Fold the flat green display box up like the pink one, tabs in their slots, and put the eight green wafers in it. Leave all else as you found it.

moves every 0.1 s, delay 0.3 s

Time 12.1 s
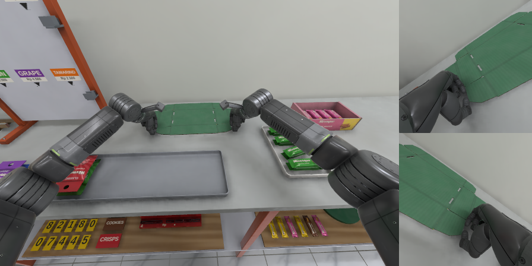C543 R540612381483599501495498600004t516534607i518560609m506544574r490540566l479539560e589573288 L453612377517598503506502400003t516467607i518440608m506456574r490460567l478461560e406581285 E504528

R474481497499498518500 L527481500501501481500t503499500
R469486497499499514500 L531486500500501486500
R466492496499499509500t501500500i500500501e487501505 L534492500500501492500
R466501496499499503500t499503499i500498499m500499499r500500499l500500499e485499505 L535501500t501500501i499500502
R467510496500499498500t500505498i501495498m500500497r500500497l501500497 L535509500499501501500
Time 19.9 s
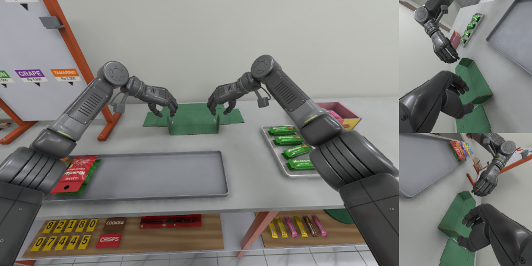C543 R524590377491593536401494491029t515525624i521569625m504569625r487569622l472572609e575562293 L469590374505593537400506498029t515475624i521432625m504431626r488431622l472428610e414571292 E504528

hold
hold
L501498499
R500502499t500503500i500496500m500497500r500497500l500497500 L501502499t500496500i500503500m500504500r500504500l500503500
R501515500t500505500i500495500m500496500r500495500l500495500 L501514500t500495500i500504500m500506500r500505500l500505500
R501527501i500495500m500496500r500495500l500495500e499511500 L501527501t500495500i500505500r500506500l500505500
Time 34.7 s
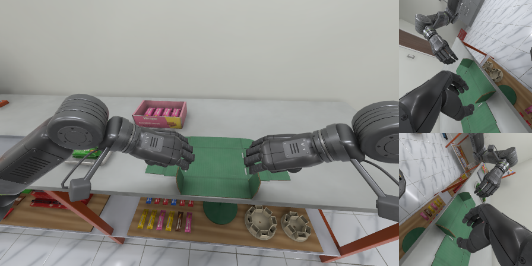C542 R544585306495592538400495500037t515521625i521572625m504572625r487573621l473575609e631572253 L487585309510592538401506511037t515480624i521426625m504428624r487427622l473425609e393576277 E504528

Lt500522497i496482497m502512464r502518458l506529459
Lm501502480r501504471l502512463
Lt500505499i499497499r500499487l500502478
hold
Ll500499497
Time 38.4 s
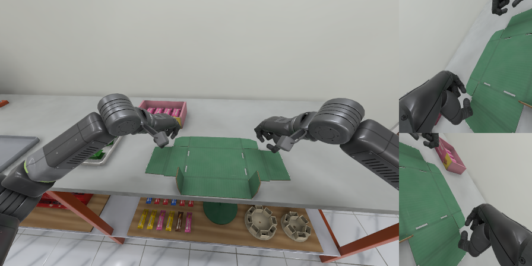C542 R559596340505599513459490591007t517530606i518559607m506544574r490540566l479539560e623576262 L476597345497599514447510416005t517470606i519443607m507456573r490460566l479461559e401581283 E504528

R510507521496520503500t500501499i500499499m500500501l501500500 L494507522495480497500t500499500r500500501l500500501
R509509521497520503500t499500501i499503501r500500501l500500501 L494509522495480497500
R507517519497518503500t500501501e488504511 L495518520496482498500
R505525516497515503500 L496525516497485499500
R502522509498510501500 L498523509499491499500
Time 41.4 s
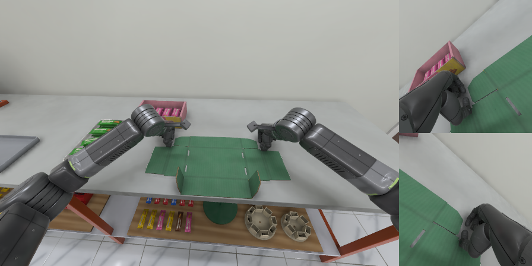C543 R564614354500600502507498600002t518534606i518559607m506544574r490540566l478539560e614583270 L474615360500600502493502400002t517466606i518440607m507456574r490460566l479461560e412587287 E504528

R495494499501500510500 L504494499499500490500t501500501
R495489499501499516500 L505490498499501484500t501500501
R493484499502499520500t501500500 L506485498499501480500
R489480499502499522500 L510480497499501479500
R484479499502499522500i500501500e504502494 L515479497498501478500i500499500
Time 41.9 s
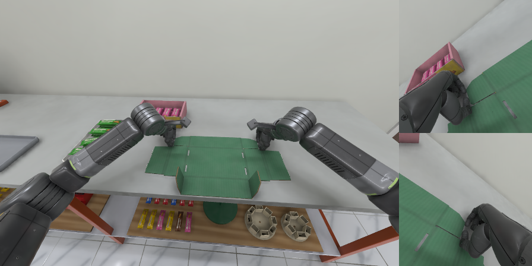C543 R562613354490599502507498600003t516534607i518560608m506544574r490540566l478539560e614584268 L475613360510599501494501400002t516466607i518440609m507456574r490460566l479461560e411588285 E504528

R479479499501498521500t502500500 L521479496498502479500
R474481500501498518500 L526482496498502481500i500500499
R470487501500499514500 L531487496499501486500t502500500
R467492501500499509500t501501500i500499500r500500499l501500499 L534493496499501492500
R465500501500500503500t500503499i500497499m500500497r500500497l501500498 L535501496t502501500i500500501
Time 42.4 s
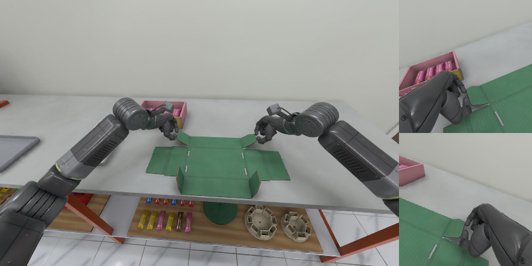C542 R555603355457590505507497600003t517534606i518560607m506544574r490540566l478539560e617585266 L482603360543590499494502400002t517465607i518440608m507456574r490460566l479461560e409591284 E504528

R466509501499500498500t501505498i501495498l501500497 L533510496499500502500t501500500i500501501l500500499
R469517501499500494500m500500497r500500497 L530518496500500506500t499497499i500503500m500500497r500499498l500500498
R474517501499500491500t500497502i500502502m500500502r500500502l500500501 L525524496500500510500t499495498i500504498r500500497l501500497
R478518500500500489500i499504503r500500502 L521519497501500511500t499501501i500499500m500500501r500500501l501500501
R483519499500500490500i498505503 L517519497501499510500m500500502r500500502e517498507
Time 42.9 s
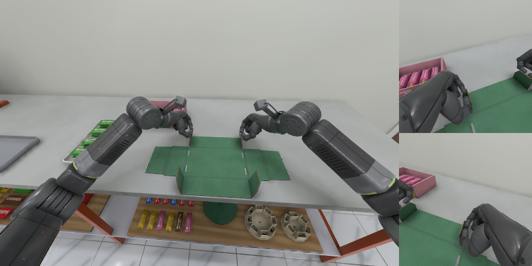C543 R540603356453588505507498600000t518539604i519556605m506544571r490540564l479539557e609588271 L497604358547588498493501400001t519465606i518441607m507456574r490460566l478461559e418593287 E504528

R487517499500500493500r500500501l500500501 L512517497501499507500i499496503r500500502l500500502
R493513500i499502501 L507512499
R499500499i499500500 L501500499500500501500i500500501
R504485499500500499500i500499499 L495486499500500501500t500501501
R508474499e505484504 L491474500
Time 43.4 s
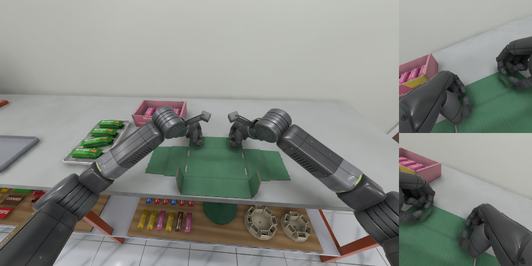C543 R533612356465594504507498600003t518535606i518561608m506544574r490540566l479539560e603589275 L505612358534594500494502400002t518465606i518440608m507456574r490460566l479461560e425593289 E504528

R510467499500500498500 L489467500500500501500i500500499
R515466497500500497500 L485465500500500503500
R522463497499500495500 L478463501500500505500
R528468488 L470467492500500505500
R530478471 L466478476500500502500
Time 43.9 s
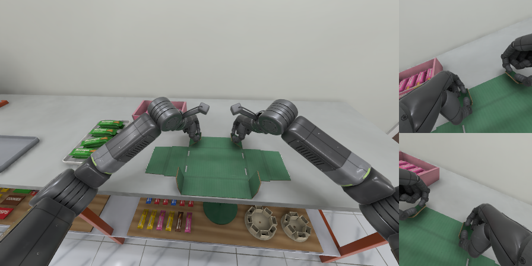C542 R537601356468595504507498600003t518534607i518560608m506544574r490540566l478539560e605583277 L501602358532595499494502400003t518466607i518440608m507456574r490460566l479461560e423588291 E504528

R527491455500500501500 L466491460500501499500
R524495449500500503500 L468496453500501497500e458507475
R518499447500500504500 L474499450499500496500e460507473
R510504446500499505500 L482504448499500495500
R504508445500499506500e529501458 L488508446499500494500
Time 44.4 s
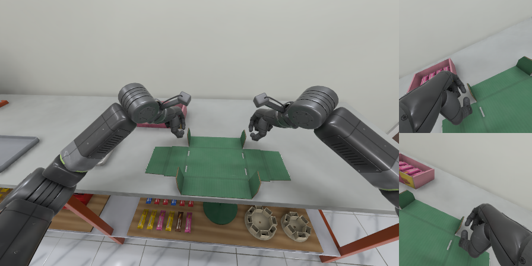C543 R550592342469595504507498600003t518534607i518560608m506544574r490540566l478539560e618580267 L485593346530595500493502400003t518466607i518440607m507456574r490460566l479461560e409586286 E504528

R500510444500500506500e527498457 L492510444499501493500
R498514446500500507500 L494513446499501493500
R496520451500499508500 L497520451499500492500
R495522464499499507500 L499522464499500493500
R495517481 L502518481
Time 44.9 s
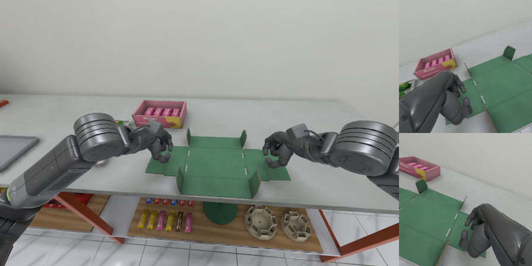C542 R553596316461592505507497600003t518534607i518560608m506544574r490540566l478539560e632580247 L480596321539592500493502400003t518466607i518440607m507456574r490460566l479461560e394590271 E504528

R497509495500500502500 L501510495499501498500
R499504500 L501504500
hold
hold
hold
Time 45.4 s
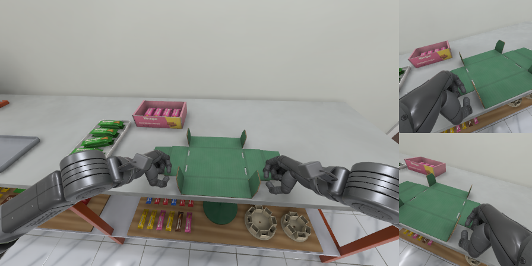C542 R551603307455589505507498600003t518534607i518560608m506544574r490540566l478539560e635580237 L480603312545589498493501400003t518466607i518440607m507456574r490460566l479461560e389594262 E504528

R485498501500500502500 L515498499500500498500
R471497503500500504500 L529498499500500497500
R462499503500500502500 L538500498
R463502503500500499500 L537502497500500501500
R467509501500500494500 L532509496501500506500
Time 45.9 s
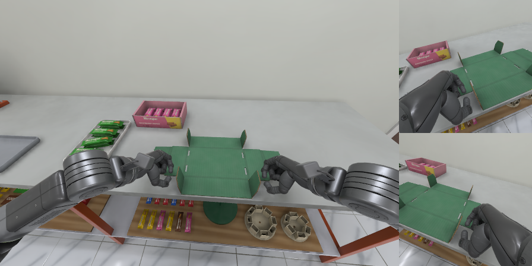C542 R548603308453588505507498600003t518534607i518560608m506544574r490540566l478539560e635581239 L484603312547588498493502400003t518466607i518440607m507456574r490460566l479461560e390595264 E504528

R474516501499500490500 L525515497501500510500t500500499
R481519500500501489500 L519520497501500510500
R485519500500501491500t500500499 L514519498501500509500e519504511
R491515500500500495500 L508515498e510503505
L503508499e504501502
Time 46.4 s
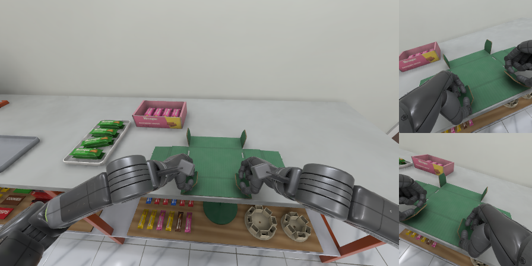C542 R532608309462592504507498600003t518534607i518560608m506544574r490540566l478539560e619593258 L499609311538592499493501400002t518466606i518440607m507456574r490460566l479461560e410602277 E504528

R502493499500500499500e502493503 L498493499t500500501e500496503
R506479498 L493479500500500501500
R509470498500500499500t500500501 L490469501
R512467498500500498500 L488467500500500502500
R519464498500500496500 L482465500500500504500
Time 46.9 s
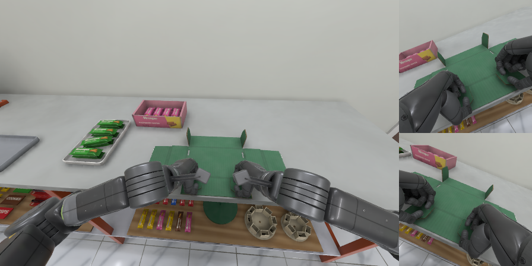C543 R531609309466594504507498600003t518534606i518560607m506544574r490540566l478539560e617592261 L500609311534594499493502400002t517466606i518440607m507456574r490460566l479461560e412600279 E504528

R524464497499500494500 L476464501501500506500e489469510
R518475497 L481475501e488474506
L490488500
R501498499
hold
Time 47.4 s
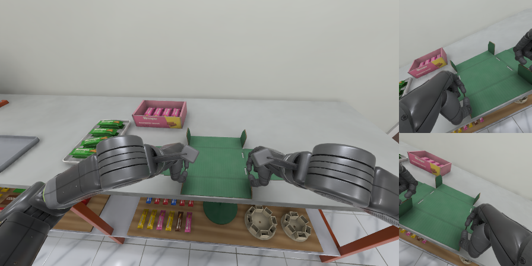C542 R540594308472596504507498600003t518534606i518560607m506544574r490540566l478539560e621582263 L492594312528596500493502400002t518466607i518440607m507456574r490460566l479461560e409589284 E504528

hold
R519497507500500496500t500497500i500503500 L483497509500500504500t500503500i499497501
R538495515500500493500t499492500i499508500 L465495520500500507500t500508500i499492500
R550494520500500491500t499487501i498513500 L453494528501499509500t499514500i498487500
R550495520500500491500t498486501i498516500 L453495528501499509500t498515501i498485500
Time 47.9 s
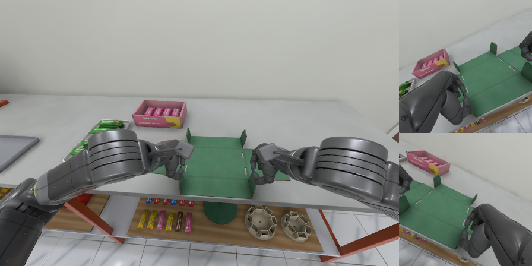C543 R542593309473596503507499600003t518534606i518560607m506544574r490540566l478539560e622581262 L490594312526596500492502400003t518466607i518440608m507456574r490460566l479461560e407588284 E504528

R549501522499500491500t499490501 L454501528501500509500
R548507524499501491500t498493500i499506500 L456507530501500509500t499506500i499494500
R545516525499500491500 L458515531501500509500
R541521524500500491500t500498500e507498488 L462521531501500509500
R534530521500500492500e505502489 L469530526501500508500
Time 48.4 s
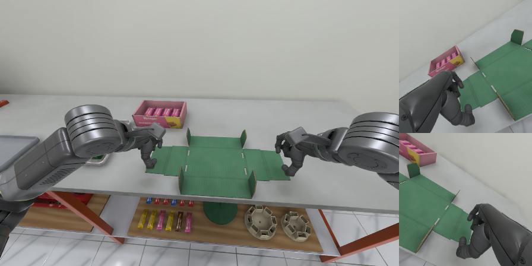C542 R566593320488599502507499600029t516518607i516578607m506544574r490540566l478539560e630576252 L467594326512599501493501400028t516483607i516423608m507456574r490460566l479461560e394583276 E504528

R526536516500501493500t501500500 L476536519501500506500
R515530508 L487530510501499504500
R506517502501500498500 L494518503
R500505499 L500506500
R499501499
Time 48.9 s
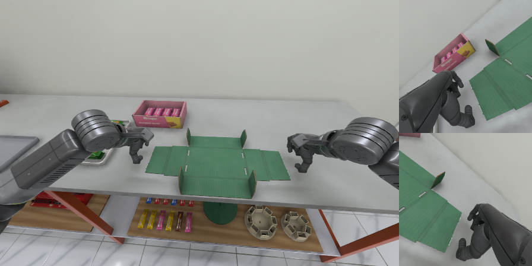C543 R582608329500600501507499600030t516516607i516578608m506544574r490540566l478539560e632578247 L453608338500600501493501400030t516484607i516422608m507456574r490460566l479461560e389585269 E504528

L500499499
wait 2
R499506499 L500506499
R498513499 L500513499
R498515499 L501515499
R498511500 L501510499
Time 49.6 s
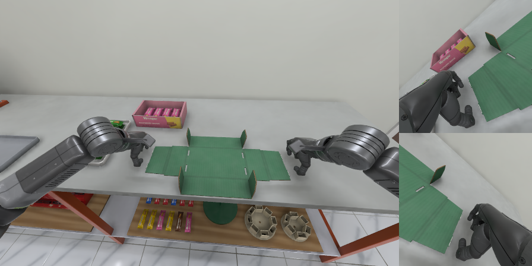C542 R582609329500600502507498600030t516516607i516578608m506544574r490540566l478539560e632578246 L453609338500600502493502400030t516484607i516422608m507456574r490460566l479461560e389586269 E504528

R497505500 L503505499
R494502499 L505502499
R493502499 L507502499e503499504
R493501500500500501500t501499500 L507501499499500499500e502499503
R495498500500500507500 L504498499499501493500
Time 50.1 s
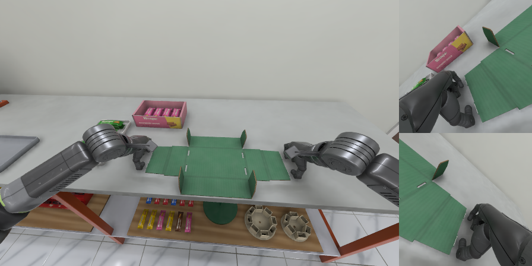C542 R581614329500600502507498600030t515516607i516578608m506544574r490540566l478539560e632581246 L453614338500600502493502400030t515484607i516422608m507456574r490460566l479461560e390588268 E504528

R497495499501500514500 L502495499499501486500t502501501
R498490498502500519500t503499500 L501490499499500481500t503501501
R498486498502500520500t503499500 L503487498499500480500
R495485499502500521500t504499500 L505485498499500479500t504501500
R493485500502499521500 L507484498499501479500
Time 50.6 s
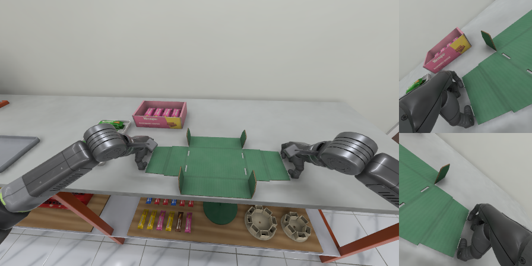C542 R579614329489599502507499600030t514516607i516578608m506544574r490540566l478539560e633580243 L456614338511599500493501400030t514484607i516422608m507456574r490460566l479461560e388588265 E504528

R489484500502499521500t505499500 L510484498499501479500t505502500
R487484500501499519500 L512484498498501481500
R484484500501500516500t505499500 L515485498498500484500t505502500
R483487500501500512500t506498500 L517487497499500487500
R487492500501500507500 L513492497t505501500i500499500
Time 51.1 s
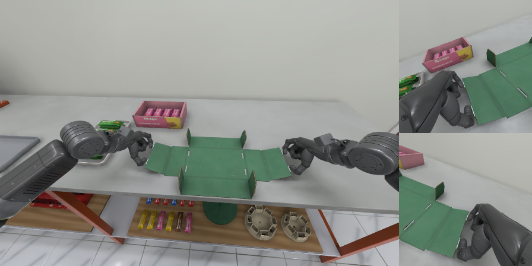C542 R576606330457590505507498600030t514516607i516578607m506544574r490540566l478539560e636579237 L459606338543590499493502400030t514484607i516422608m507456574r490460566l479461560e383588260 E504528

hold
R496500499500500501500
Rt500499500 L502501498500500500500
Lt500502500i500501500
Rt499499500 L502501499
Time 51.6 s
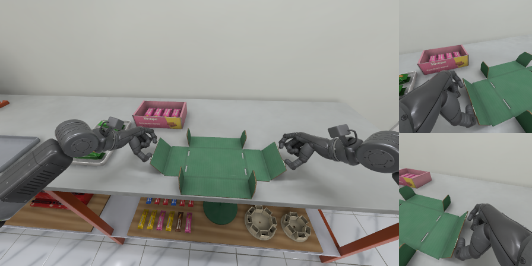C542 R571601330444583506507498600031t519515607i516578608m506544574r490540566l478539560e636579237 L463601338556583498493502400030t518484607i516421607m507456574r490460566l479461560e384589260 E504528

R494501499t499499500 L507500498t499502500
R486500499t499499500 L515499497
R478500499500500499500t499499500 L522500497
R473502500499500498500 L525503497500500502500t500502500
R473506501499500496500e492507518 L526507497500500503500t499502500
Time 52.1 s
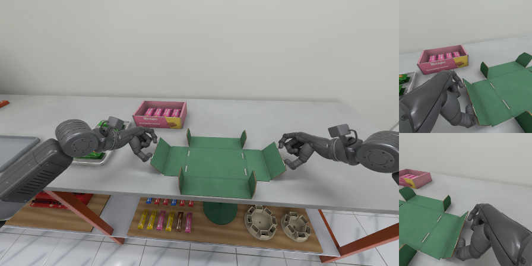C542 R570601331444582506507498600031t517516607i516578608m506544574r490540566l478539560e636580238 L465601338556583498493502400030t517484607i516422607m507456574r490460566l479461560e385589261 E504528

R475507502500501495500t498498500 L524508498500500505500t498502500
R489502500 L511502498t499501500
R508500497 L492500498501500501500
R525502496500500502500 L476501500501500498500
R530506496500500504500 L469505501500500496500e479492477
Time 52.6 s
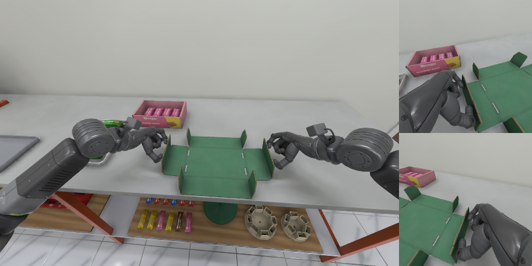C543 R559602331447585505507498600031t515515607i516578608m506544574r490540566l478539560e632582245 L475602336553585497493501400031t516485607i516422607m507456574r490460566l479461560e391592267 E504528

R528509497501500504500 L471509501t500500499
R524509498t501500500 L475509502500500498500t500499500
R518505498t501501500 L482506501
L490503500
R503500499
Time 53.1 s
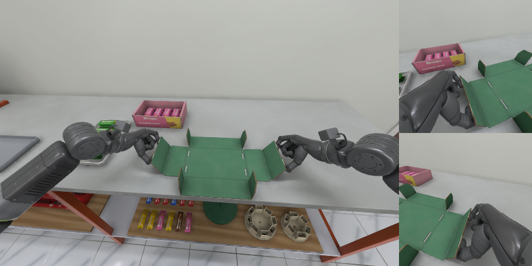C542 R570605330444583506507498600032t515515607i516578608m506544574r490540566l478539560e636579235 L464605337555583497492501400031t516485607i516422607m507456574r490460566l479461560e383589258 E504528

hold
hold
hold
hold
Lt501501501i500497501m500500501
Lt502509508i500488504m499496512r500501504l500500501
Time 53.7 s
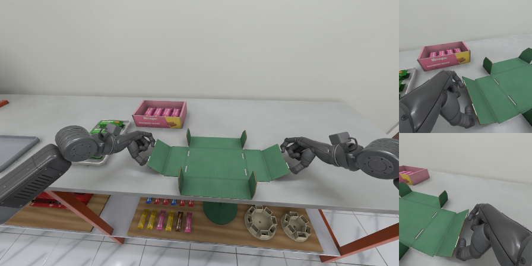C542 R574606330444583506507498600031t516516607i516578608m506544574r490540566l478539560e637578234 L461606337556583497492502400030t516485607i516422607m507456574r490460566l479461560e382588256 E504528

Lt502524512i501467506m497473535r498491529l500500515
Lt500539506i503458500m497435538r496456547l497480540
Lt498542492i505462495m498421521r496419536l492438539
Lm500441502r498423513l490416509
Li503491496r502449492l493436489
Lm501489495l499471483
Lt500502497r501491495l500492492
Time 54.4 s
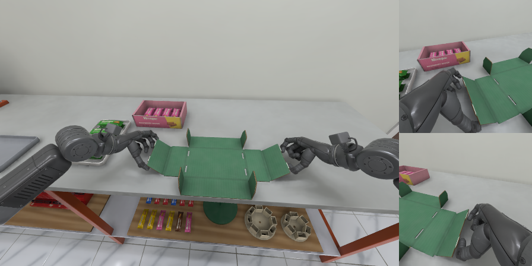C542 R573606330444583506507498600031t516516607i516578608m506544574r490540566l478539560e637578234 L461606337556583497492502400096t516526615i519375609m503388615r486404616l474425606e382588256 E504528

R499500499 L501487499500499503500t500493506i500506506m500504505r500505505l503506506
L503465498501499509500t500488509i500512510m500511510r500511509l502511510
R499501499 L508449497502501514500i500513510m500512510r500513510l502511510
R499501499 L515446497503505517500t500491506i500514509m500513508r500513509l501511508
R499502499 L524459497503510515500i500513508m500514507r500513507l500510507
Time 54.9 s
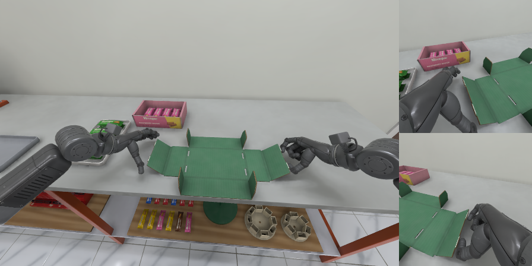C542 R573606329444583506507498600031t516516607i516578608m506544574r490540566l478539560e637578234 L461604337554584497493501400096t515533610i521373610m504373612r488373609l471381590e383587259 E504528

R499502499 L532474497503514511500t500496503i500512507m500513506r500513505l500510507
R499501499 L537488496503517509500t500497502i500512505m500511504r500513503l500508505
R498501499 L539495496503519507500t500496503i500513503m500510502r500510501l501507504
L539497496503519507500t500492504i500510501m500512500r500511500
R498501499 L538497496503519506500t500490504i500505500r500504500l500504502
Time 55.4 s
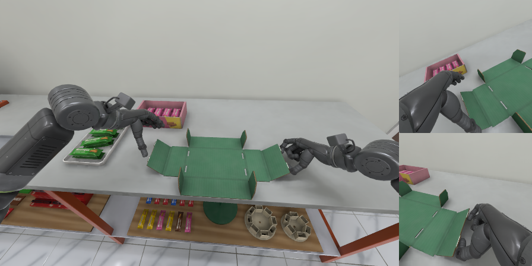C542 R573607329444583506507498600031t516516607i516578608m506544574r490540566l478539560e637579234 L470585336533594496479503402096t515520619i521393624m504394625r488395621l472398604e394580277 E504528

R498501499 L539497496504519506500t500486504i500504500m500504500r500504500
L539497496504519506500t500488502i500503500m500502500l500502501
R498501499 L541501496503519506500
R499501499 L544507495503518506500t500495500e533495518
R498502499 L544519495503514504500t500498500
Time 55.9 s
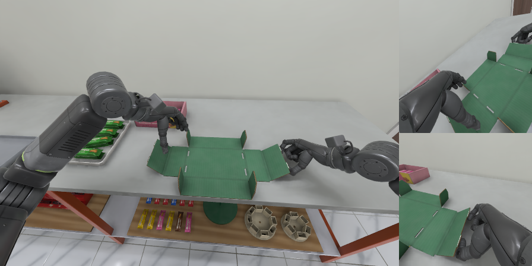C542 R572608329444583506507498600031t516516607i516578608m506544574r490540566l478539560e636579234 L489584335520598493449504414086t515507624i521406626m504406625r488406622l472405607e408578288 E504528

L540531496502508502500t500495501i500503500m500502500
R497502499 L530534496t500499500i500500499m499500500
R496504499 L518523497t500496500i500502500m500501500
R496505498 L507510499t500490500i500504500m500502500
Lt500501499i500499500m500499500
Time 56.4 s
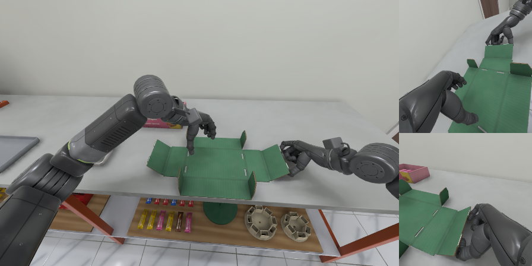C542 R572610329444583506507498600031t516516607i516578608m506544574r490540566l478539560e636580234 L509593333510599493430502428075t515499625i521409625m504408625r488407622l472406607e422581294 E504528

L499500499m500499500
hold
hold
hold
hold
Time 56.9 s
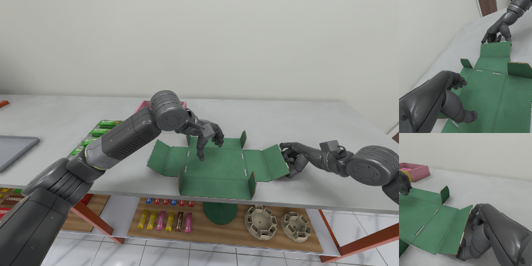C542 R571611329444583506507498600031t516516607i516578608m506544574r490540566l478539560e636581234 L512597333511599493430502428074t515497624i521409625m504408625r488407622l472406607e423583294 E504528

hold
L498499499
hold
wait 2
R495499500 L499517500
R491500500 L498534500
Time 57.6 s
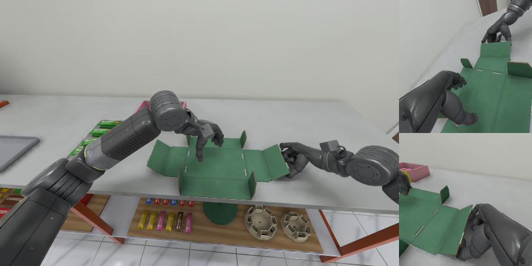C542 R571611329444583506507498600031t516516607i516578608m506544574r490540566l478539560e636581234 L512597333511599493431502428076t515499624i521408625m504408625r488407622l472406607e423583294 E504528

R489501500 L498540499
R489500500 L498529499
R488498500 L500518498
R487496500 L499513498500500501500
R486492501 L499514499t500499501
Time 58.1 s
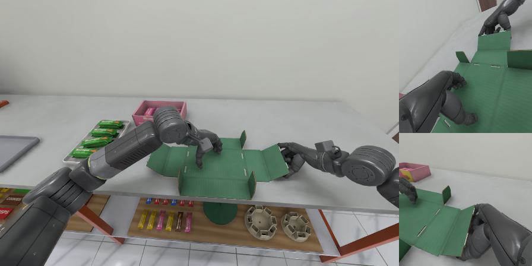C542 R568612329444583506507498600031t516516607i516578608m506544574r490540566l478539560e635582235 L512609333511599493431502428076t515499624i521408625m504408625r488407622l472406607e421588291 E504528

R485488502
R485484501 Lm500498501
R485482501 Lm500497501
R484480501 Lt500497501
R483481501 Lm500496502
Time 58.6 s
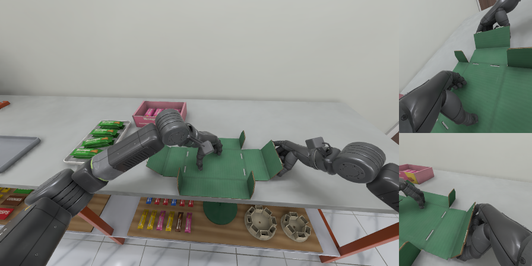C542 R562608330444583506507498600030t515516607i516578608m506544574r490540566l478539560e633584241 L512610334510599494431502428077t515501624i521408625m504410624r488407622l472406607e422589292 E504528

R481481502 Lt500496501
R483484502t503499500 Lm500495501
R499493500499500498500 Lt500496500m500495501
R519501499499500496500t503499500
R533499498499500492500 L498514498m500495501
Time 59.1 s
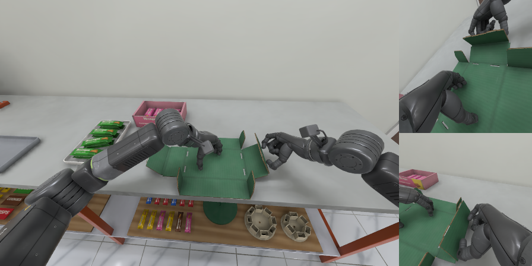C542 R555600331444583506507498600030t515516607i516578608m506544574r490540566l478539560e630585247 L512609334510599494431502428076t515500625i521408625m504409625r488407622l472406607e422589292 E504528

R534487498500501489500
R523467498499501484500 Lm500495502
R512454499499500482500t499500500e497476523 Lt500496501m500495502
R503462500499500487500 Lm500494502
hold
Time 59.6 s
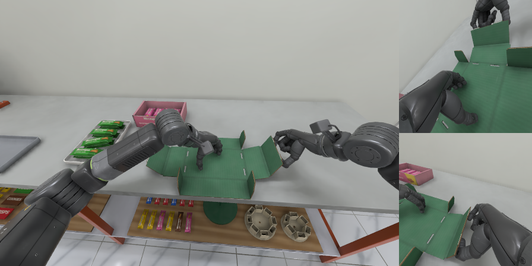C542 R567596330457590505508498600031t517515607i516578608m506544574r490540566l478539560e633579245 L512609334510599494431502428076t515499624i521408625m504409625r488407622l472406607e422589292 E504528

R500497500 Lt499496500
Rt499500500
Lm500494501
hold
hold
